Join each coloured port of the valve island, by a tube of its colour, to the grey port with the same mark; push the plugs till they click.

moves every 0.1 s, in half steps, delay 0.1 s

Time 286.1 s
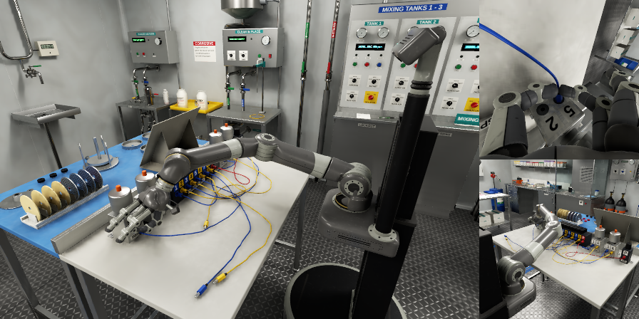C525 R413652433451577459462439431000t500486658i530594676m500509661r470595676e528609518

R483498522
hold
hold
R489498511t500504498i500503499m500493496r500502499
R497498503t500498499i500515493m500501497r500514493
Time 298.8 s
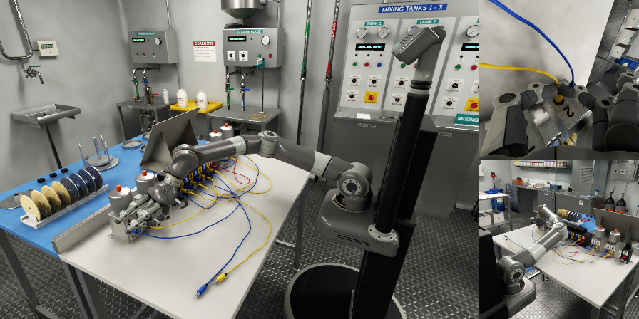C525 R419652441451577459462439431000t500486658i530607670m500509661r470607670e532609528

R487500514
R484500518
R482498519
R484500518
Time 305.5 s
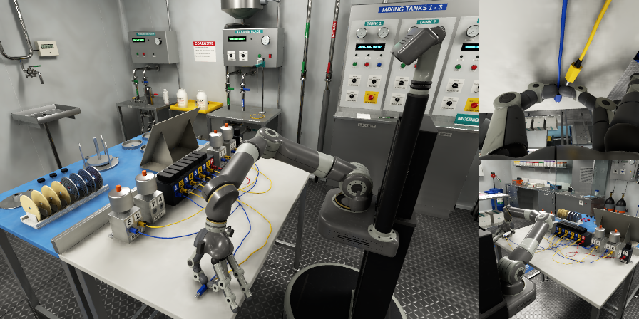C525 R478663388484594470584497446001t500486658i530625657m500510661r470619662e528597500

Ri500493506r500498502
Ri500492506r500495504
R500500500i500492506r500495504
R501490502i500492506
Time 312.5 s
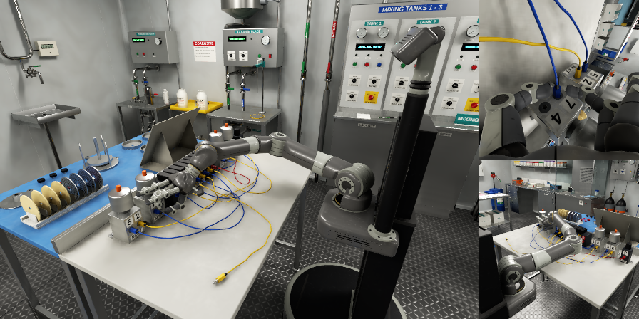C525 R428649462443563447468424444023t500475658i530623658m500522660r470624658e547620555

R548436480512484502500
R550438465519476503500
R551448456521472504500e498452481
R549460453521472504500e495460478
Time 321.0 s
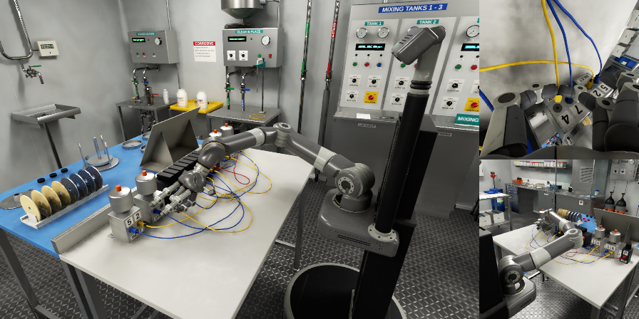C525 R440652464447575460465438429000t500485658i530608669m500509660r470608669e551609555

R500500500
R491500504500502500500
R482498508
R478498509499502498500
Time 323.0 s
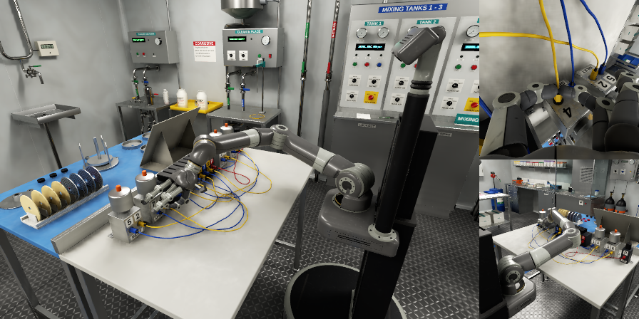C525 R431652468449576461461439431001t500485658i530607670m500509660r470606670e547610552

R486500513
R485498515
R483500516
R482500514
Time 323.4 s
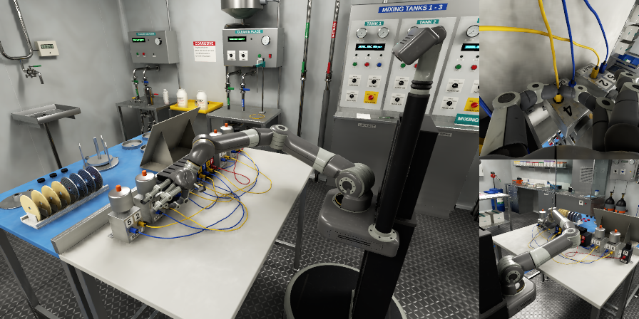C525 R430652469449577461461439431001t500485658i530606670m500509660r470606671e547610551

hold
hold
hold
R492500508t500500502i500501500m500498500r500501499
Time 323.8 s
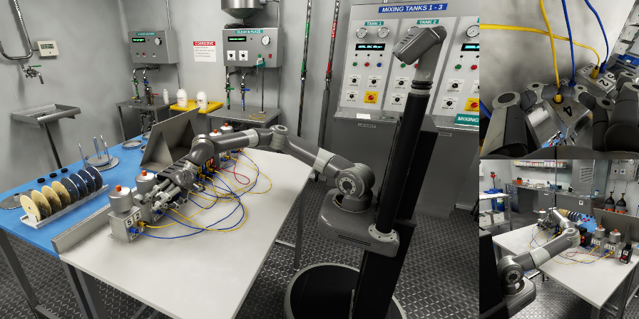C525 R430652469449577460461439431001t500485657i530606670m500509660r470606671e546610551

R496500502t500489510i500508495m500512509r500509494
R498500501t500474516i500515490m500530515r500516489
R500500500t500469515i500515489m500533513r500517488
R508494499t500476509i500511491m500525508
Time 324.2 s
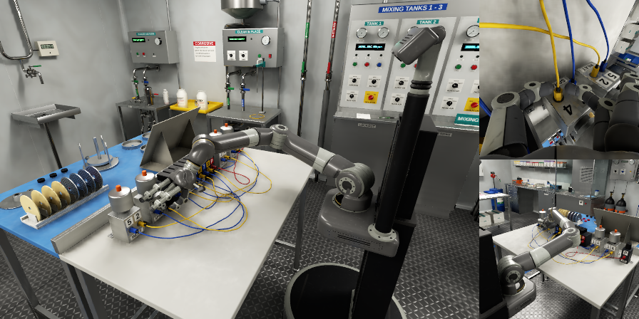C525 R430652469448576461461439431032t500472669i530617664m500527672r470617663e547609551

R519482498t500485503m500519505
R530468494t500491500m500510502e515486511
R542452491t500495497i500503497m500503500
R550440481505500496500t500499497m500499499
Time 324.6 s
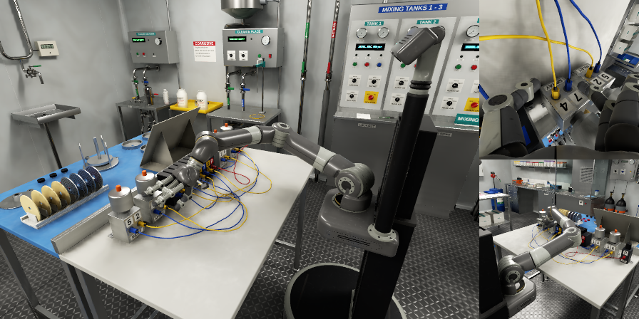C525 R435647468448576461461438431072t500451675i530622659m500547677r470624657e549608553

R552434465512498493500t500501500
R548436455521498489500m500499500
R543440453527496486500e491414428
R540442450530496483500t500501501e487420414
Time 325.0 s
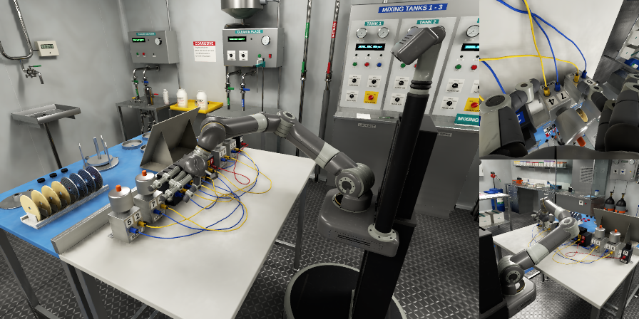C525 R446633460454583469459449424071t500451674i530622659m500546677r470624657e552593548

R540446450530496483500e488422405
R541448448530496485500e491426397
R543448447532498484500e495434391
R543450447532498484500e497444386
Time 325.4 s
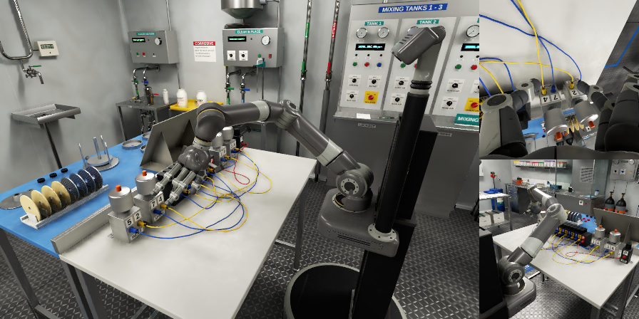C525 R455622450465593489457473414070t500452674i530622659m500546677r470624657e550576528

R544454446530498485500
R545460453525498487500
R542466460519498490500
R533478475
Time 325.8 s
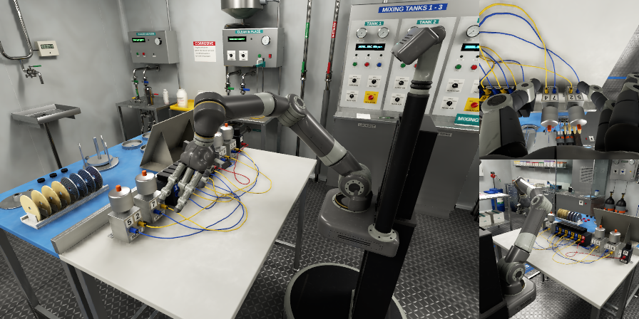C525 R466612439475597508457496410070t500452674i530622659m500546677r470624657e551565505

R522488486504500498500
R511494495502500499500
hold
R500502500
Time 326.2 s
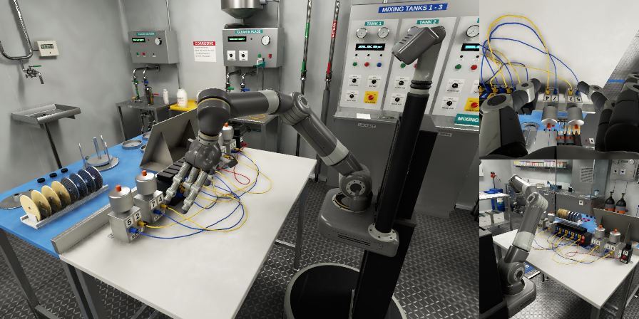C525 R470609436477597511457500410070t500452674i530622659m500546677r470624657e553562499

hold
hold
hold
hold
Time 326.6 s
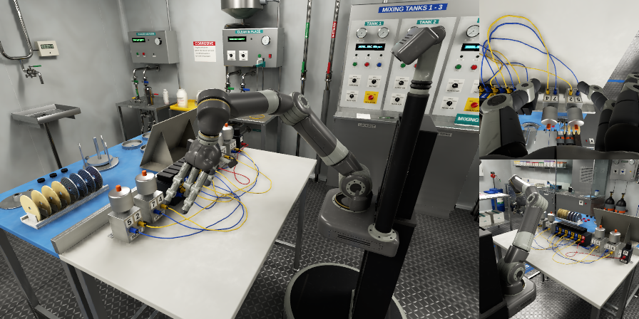C525 R470609436477597511457500410070t500452674i530622659m500546677r470624657e553562499

hold
hold
hold
hold
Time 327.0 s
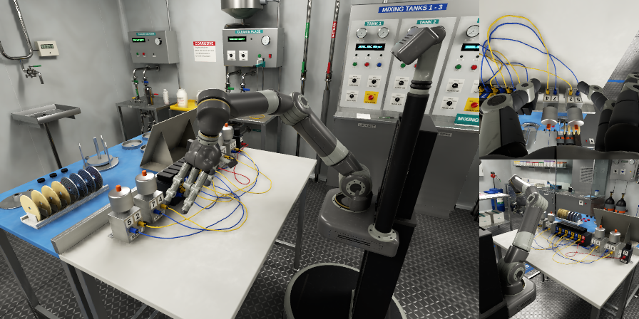C525 R470610436477597511457500410070t500452674i530622659m500546677r470624657e553562499

hold
hold
hold
hold
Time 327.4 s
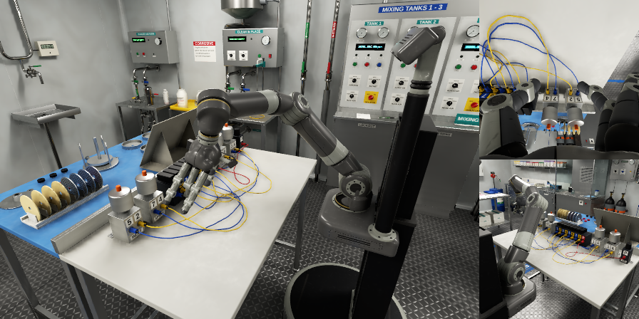C525 R470610436477597511457500410070t500452674i530622659m500546677r470624657e553562499

done
